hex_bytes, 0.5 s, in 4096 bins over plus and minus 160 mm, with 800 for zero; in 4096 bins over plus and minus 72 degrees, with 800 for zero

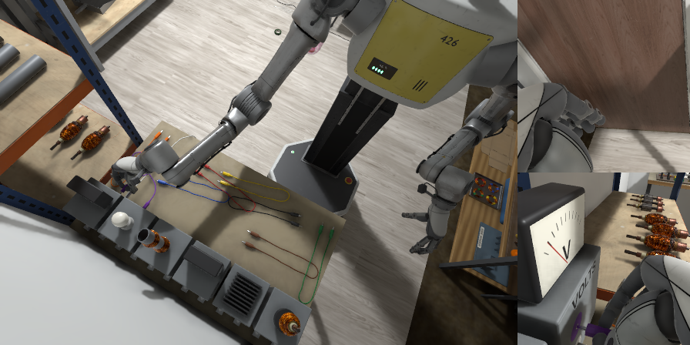R -374 845 292, -25 88 -40, -86 0 51, 0, tips 18 40 122, 19 62 123, 7 49 67, -11 46 60. L 595 872 166, -21 98 -2, -11 0 99, 104, tips 9 10 133, 25 -112 135, 7 -113 135, -11 -113 131. Base. Camera 1720, 7 92 39, 100 -8 0

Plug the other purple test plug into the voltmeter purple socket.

85C7FD82B800800800FFF80D8837B281A7957AC8008008008008008007FE8037FE800800800000800800800800800800800800800800800800800800800
